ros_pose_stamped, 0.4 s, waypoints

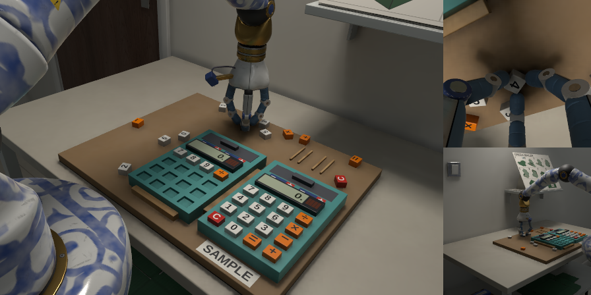R 639 90 839, -1 -1 -100, 81 59 -1, 22, tips 0 -18 147, 17 10 147, -17 10 147. Base. Camera 17 -328 1252, 66 51 -55, 64 -77 5
pose: {position: {x: 0.6390, y: 0.0899, z: 0.8392}, orientation: {x: -0.455, y: -0.891, z: 0.006, w: 0.001}}
gripper: {position: 0.0220}
thumb: {thumb_x: 0.0000, thumb_y: -0.0185, thumb_z: 0.1473}
index: {index_x: 0.0166, index_y: 0.0097, index_z: 0.1471}
middle: {middle_x: -0.0167, middle_y: 0.0097, middle_z: 0.1470}
base: {forward: 0.0000, left: 0.0000, turn_left: 0.000}

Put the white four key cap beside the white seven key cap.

pose: {position: {x: 0.6377, y: 0.0902, z: 0.8638}, orientation: {x: -0.455, y: -0.891, z: 0.006, w: 0.001}}
gripper: {position: 0.0052}
thumb: {thumb_x: 0.0000, thumb_y: -0.0113, thumb_z: 0.1432}
index: {index_x: 0.0084, index_y: 0.0046, index_z: 0.1422}
middle: {middle_x: -0.0088, middle_y: 0.0047, middle_z: 0.1430}
base: {forward: -0.0001, left: 0.0001, turn_left: 0.000}
